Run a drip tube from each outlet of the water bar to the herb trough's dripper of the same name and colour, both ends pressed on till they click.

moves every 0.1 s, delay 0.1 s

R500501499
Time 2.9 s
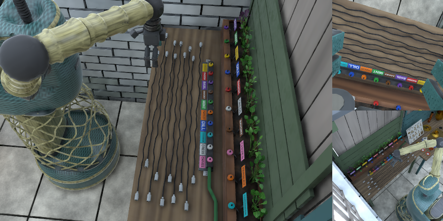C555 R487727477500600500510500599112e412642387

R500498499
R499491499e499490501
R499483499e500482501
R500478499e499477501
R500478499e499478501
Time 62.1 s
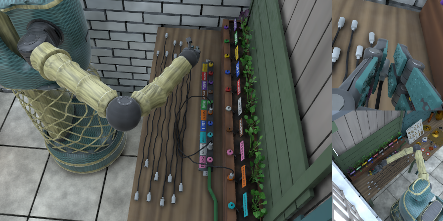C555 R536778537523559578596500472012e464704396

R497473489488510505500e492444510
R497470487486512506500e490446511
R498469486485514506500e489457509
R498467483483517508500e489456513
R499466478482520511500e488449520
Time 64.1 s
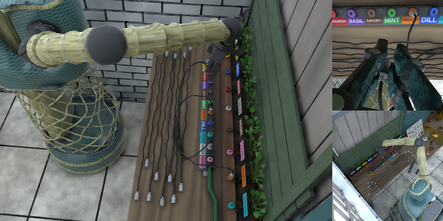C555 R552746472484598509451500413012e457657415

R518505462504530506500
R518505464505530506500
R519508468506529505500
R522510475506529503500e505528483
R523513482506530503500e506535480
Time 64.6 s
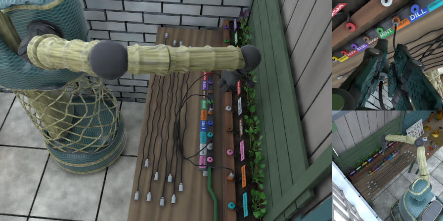C555 R564750453485594529412500453012e458667408

R522517489506529502500e505535481
R520521494506528501500e502532482
R513521498505524499500e498525483
R506519500503520499500e496518486
R501515501501514499500
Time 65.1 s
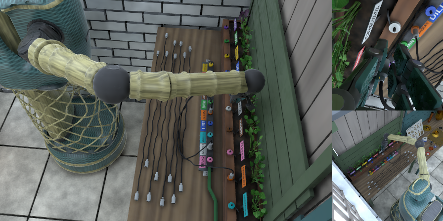C555 R573759449498591542400500497012e459679400

R499510502500508499500
R498505502500504500500
hold
hold
hold
hold
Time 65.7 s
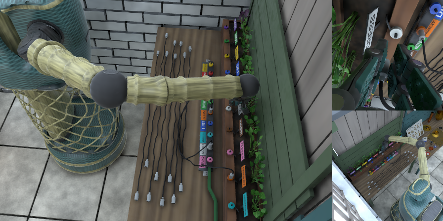C555 R573763449503590543400500508012e457681397

hold
R498504499
R497510497
R495516495
R494520494501500499500
R494519495
R495515497
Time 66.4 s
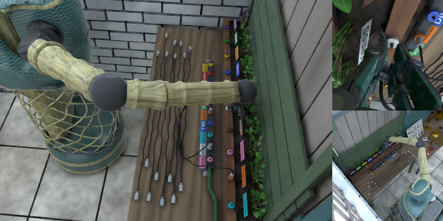C555 R571771446504590543400500508012e456685394

R497511499
R498509501
R499510501499500500500
R499511501498500500500
R499515501497500500500
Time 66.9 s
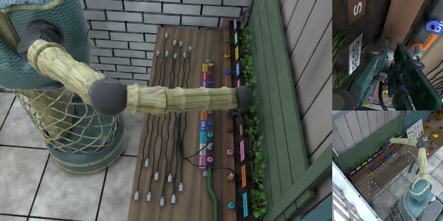C555 R571776446504590544400500508012e456687394

R500518501497500501500
R500521500496500501500
R500522500
R500519500496501501500
R500517501
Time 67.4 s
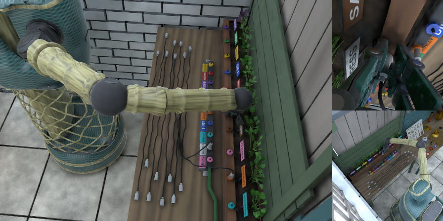C555 R570778445504590543400501508012e457688394

R500511501497500501500
R500505501499500501500
R500501501
R500498501500501500500
R500497501
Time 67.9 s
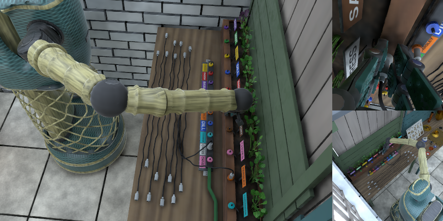C555 R570778445504590543400500508012e456688394

hold
hold
R500498501
R500500501500500500514
hold
hold
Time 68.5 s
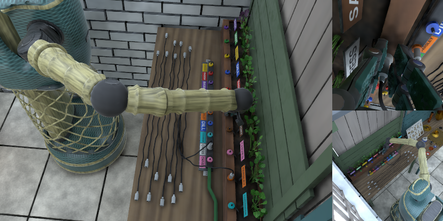C555 R570778445503590543400500508021e456688394

hold
R499499501
R499495499
R499490497500500500510
R498483495500498500500
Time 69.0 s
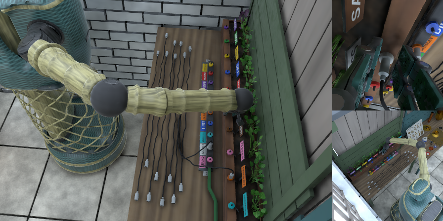C555 R571776444504590544400500508030e456687393

R497476496499496500520
R496469502496490500500
R494466510494483500500
R492468523492476499500
R490474533491471498500
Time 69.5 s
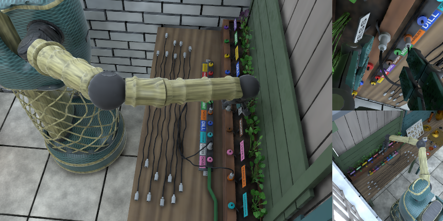C555 R568760448494593536401501483050e457679398

R489481540490468497500
R487488543490467496500
R486492544491467495500
R485495545491468494500
R484497546492468492500
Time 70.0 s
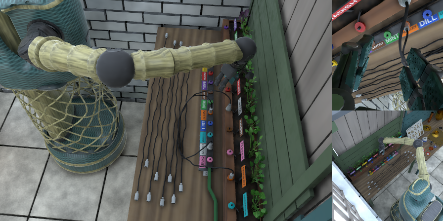C555 R561753470488599512430500429050e462669411

R483497546494467491500
R481496545495467491500
R481497544496468490500
R481497543498468489500
R480497543499468489500
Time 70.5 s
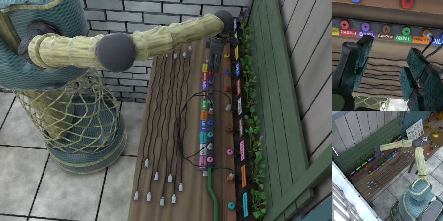C555 R551751495505600500486500401050e462662417

R480500543500468489500
R481502544502468488500
R483506544504469488500
R484510544506470487500
R485514545509470486500
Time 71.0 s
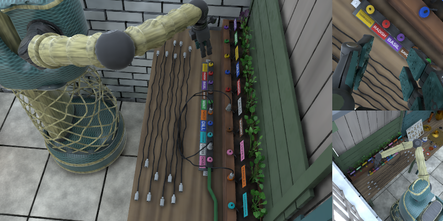C555 R542753516524597510540500408050e462661417

R487516545510469487500
R488517544512469488500
R489518543513470489500
R490518542515471491500
R491519541516471493500
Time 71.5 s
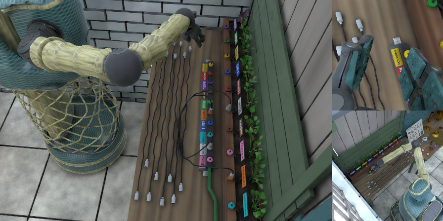C555 R535762543528583549587500450050e468680412

R494521534515476494500
R496522528515481495500e512557491
R498524525515484497500
R499529522515487498500e509568494
R501535518516490498500e506565497
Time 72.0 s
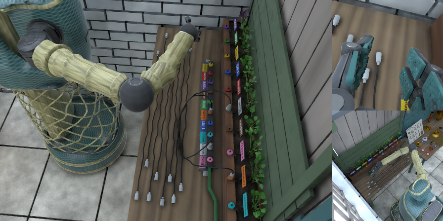C555 R533774558511564576599500486050e476711409

R502536516516492498500e502566497
R502537515516494499500e499574499
R503530512513495500500e497565501
R502521508509497500500e495550501
R500511504505499500500
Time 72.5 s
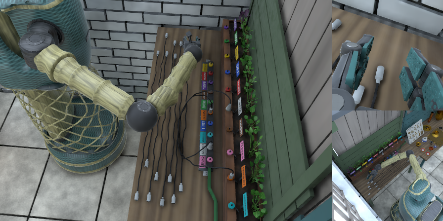C555 R534789565502545589600500498050e477738410

R499505502
hold
hold
hold
hold
R500505503500500500473
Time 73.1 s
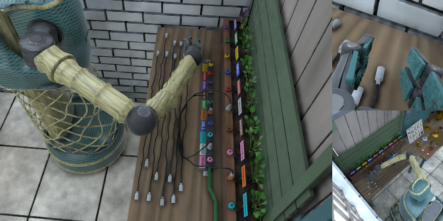C555 R534791566502542591600500498050e476745410

R500511505499500500500
R500518508
R501521509499501500500
R500519507
R499514504
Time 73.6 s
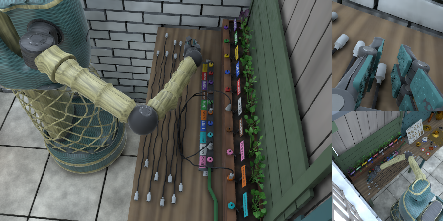C555 R535798568502543590600500498023e477748413

R499510502
R500506501
hold
hold
R499501501500500500477
